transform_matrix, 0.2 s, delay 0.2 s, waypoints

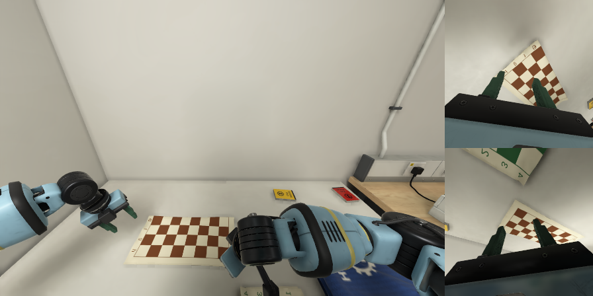R 407 -38 983, 40 13 -91, -64 75 -18, 59. L 513 349 981, 25 -17 -95, 59 -76 29, 59. Base. Head 0 25. Camera 148 0 1441, 91 0 -42, 0 -100 0
right matrix: -0.656 -0.637 0.403 0.407 -0.649 0.750 0.128 -0.038 -0.384 -0.178 -0.906 0.983; gripper: 0.059
left matrix: 0.769 0.586 0.254 0.513 0.632 -0.756 -0.170 0.349 0.092 0.291 -0.952 0.981; gripper: 0.059
base: 0.000 0.000 0.000
head: 0.001 0.437

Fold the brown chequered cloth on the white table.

right matrix: -0.656 -0.637 0.404 0.408 -0.650 0.749 0.126 -0.033 -0.383 -0.180 -0.906 0.983; gripper: 0.062
left matrix: 0.768 0.587 0.256 0.516 0.634 -0.754 -0.171 0.344 0.093 0.293 -0.952 0.980
base: -0.001 0.000 0.000
head: 0.000 0.440
